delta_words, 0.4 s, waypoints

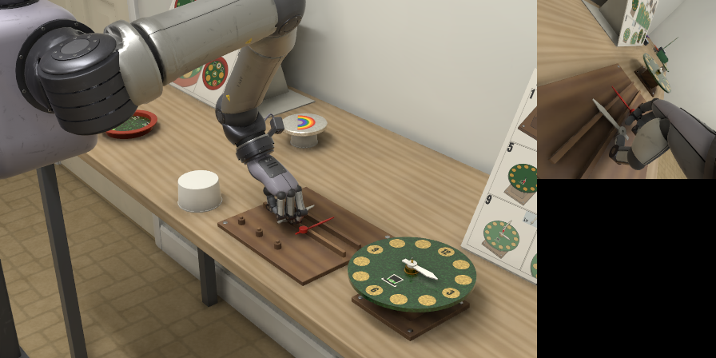R 0 730 1231, 1 100 -1, 64 -2 -77, 11, tips 15 22 91, 14 56 92, 6 36 62, -8 34 55. Base. Camera 747, -2 47 88, 100 4 0

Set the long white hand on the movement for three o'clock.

R down 6 close 1t499500500i499500500m500500499r500500499 B500500500
